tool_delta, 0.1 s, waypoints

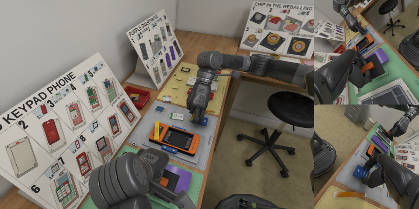R 164 509 493, -1 100 -2, -38 -2 -93, 27, tips 15 27 124, 23 67 125, 7 70 125, -9 40 57, -21 40 52. L -2 464 217, 0 100 1, -41 1 -91, 7, tips 17 -31 107, 18 -61 108, 6 -45 65, -10 -43 58, -22 -41 53. Base. Camera 1358, 0 67 75, 100 1 0

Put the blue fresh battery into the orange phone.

R500500497500500501486t501508498i499496499m500496499r499501499l500501499 L500501500499500499493t500498499i500505497m500500499r500500500l500500500 B500500500
